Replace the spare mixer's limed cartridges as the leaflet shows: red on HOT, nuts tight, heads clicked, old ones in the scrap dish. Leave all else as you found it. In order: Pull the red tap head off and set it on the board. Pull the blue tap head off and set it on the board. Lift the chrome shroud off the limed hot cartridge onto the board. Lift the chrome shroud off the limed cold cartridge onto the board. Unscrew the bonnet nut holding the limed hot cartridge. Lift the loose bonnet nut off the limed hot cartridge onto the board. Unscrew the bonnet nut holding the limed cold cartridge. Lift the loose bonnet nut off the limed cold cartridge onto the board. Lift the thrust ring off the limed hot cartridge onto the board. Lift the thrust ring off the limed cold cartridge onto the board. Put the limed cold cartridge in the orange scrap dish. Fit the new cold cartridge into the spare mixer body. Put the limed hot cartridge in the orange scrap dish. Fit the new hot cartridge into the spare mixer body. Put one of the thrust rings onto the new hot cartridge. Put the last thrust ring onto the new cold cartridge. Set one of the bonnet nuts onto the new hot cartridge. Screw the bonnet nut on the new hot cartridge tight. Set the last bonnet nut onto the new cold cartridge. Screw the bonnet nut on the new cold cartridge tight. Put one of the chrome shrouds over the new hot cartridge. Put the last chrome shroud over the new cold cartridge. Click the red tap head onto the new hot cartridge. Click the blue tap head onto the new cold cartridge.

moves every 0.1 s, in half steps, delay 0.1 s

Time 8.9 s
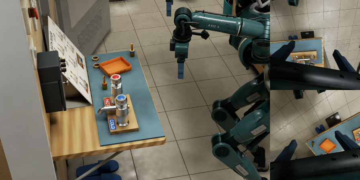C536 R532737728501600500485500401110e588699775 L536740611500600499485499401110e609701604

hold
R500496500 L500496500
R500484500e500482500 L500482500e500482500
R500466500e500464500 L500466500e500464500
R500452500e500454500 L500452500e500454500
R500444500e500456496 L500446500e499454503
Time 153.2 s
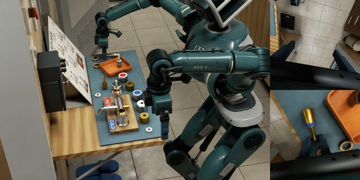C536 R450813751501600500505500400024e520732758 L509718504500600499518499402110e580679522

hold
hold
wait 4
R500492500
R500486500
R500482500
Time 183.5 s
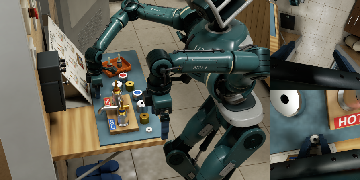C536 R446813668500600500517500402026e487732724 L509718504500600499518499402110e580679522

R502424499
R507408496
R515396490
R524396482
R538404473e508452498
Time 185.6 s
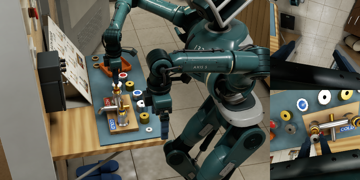C536 R469780650500600500517500401026e488714721 L509718504500600499518499402110e580679522

hold
hold
R502514499
R502530499
R501538502
R500536500
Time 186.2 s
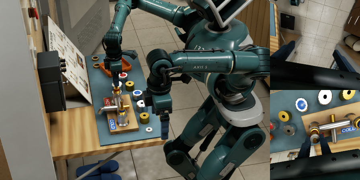C536 R469785649500600501517500401026e488715721 L509718504500600499518499402110e580679522

R500526500
R500514500500500500512
hold
hold
hold
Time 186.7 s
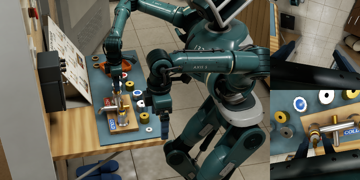C536 R469789650500600500517500401038e487718721 L509718504500600499518499402110e580679522

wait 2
R500482500
R500462500
R500446500
R503444496500500500505
R517448477e501468481
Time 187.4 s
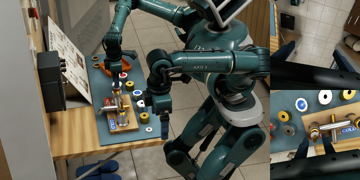C536 R469782650500600500517500401038e488716721 L509718504500600499518499402110e580679522

R536462453e493470463
R550488434e485478444
R556514424
R555530422
R556540424
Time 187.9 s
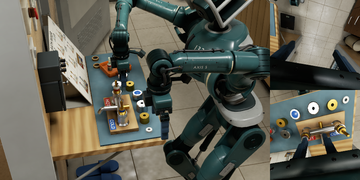C536 R478776637500600501517501401043e486710710 L509718504500600499518499402110e580679522

R554546427
R554550427
R552554428e491520412
R549558432e496522413
R545564437e499530419
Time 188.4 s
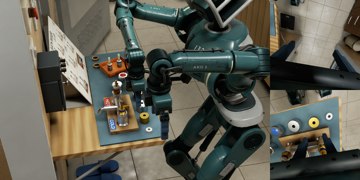C536 R493788617500600501517501401043e481714689 L509718504500600499518499402110e580679522

R542570443
R532566458
R518558474
R507536487
hold
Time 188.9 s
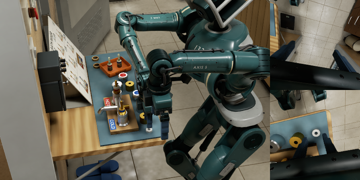C536 R502805604500600501517501401043e482723671 L509718504500600499518499402110e580679522

R500500500500500500500
hold
R500502500
R500520500
R501538502
R501534502
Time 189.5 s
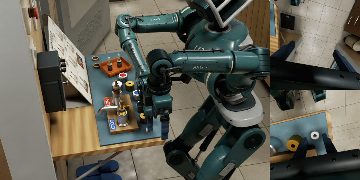C536 R502808604500600501517501401043e482725670 L509718504500600499518499402110e580679522

R500518500
hold
hold
R500500500500500500460
R500500500500500500460
R500500500500500500460
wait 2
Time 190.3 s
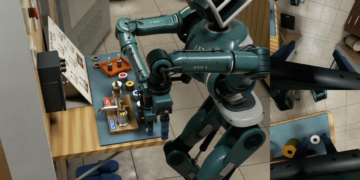C536 R503813604500600501517501401043e481728670 L509718504500600499518499402110e580679522

R500500500500500500460
hold
hold
hold
hold
R500490500
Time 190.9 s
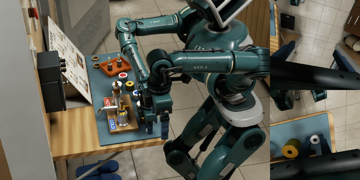C536 R503813604500600501517501401026e481728670 L509718504500600499518499402110e580679522

R498476501e501482502
R496444500e501462511
R494414501e503446519
R487398505
R475394509
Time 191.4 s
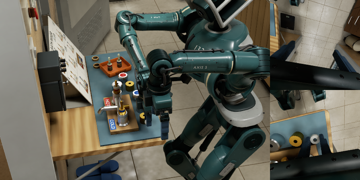C536 R502799604500600500517500402026e482721672 L509718504500600499518499402110e580679522

R460398515
R443408520
R424430523
R411454528e500486538
R417486527
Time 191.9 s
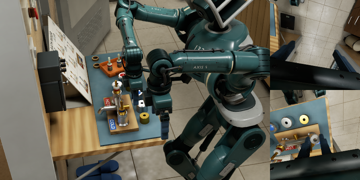C536 R487776609500600500517500401026e482711682 L509718504500600499518499402110e580679522

R433508523
R461514512
hold
hold
hold
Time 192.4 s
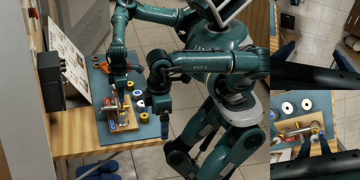C536 R475777613500600501517501401026e482712687 L509718504500600499518499402110e580679522

R501508502
R503516501
R502518499
R500516500
R500510500
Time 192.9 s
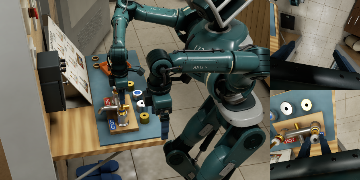C536 R475780613500600501517501401026e481713687 L509718504500600499518499402110e580679522

R500504500
hold
hold
R500514500
R500530500
R500538500
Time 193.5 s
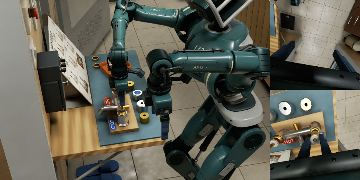C536 R475783613500600501517501401026e481715686 L509718504500600499518499402110e580679522

R500536500
R500524500
R500514500500500500512
R500506500
hold
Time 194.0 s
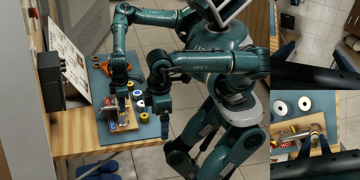C536 R475789613500600501517501401031e480719686 L509718504500600499518499402110e580679522

hold
hold
hold
R500480500e503486501
R500462500e505474502
R500446500
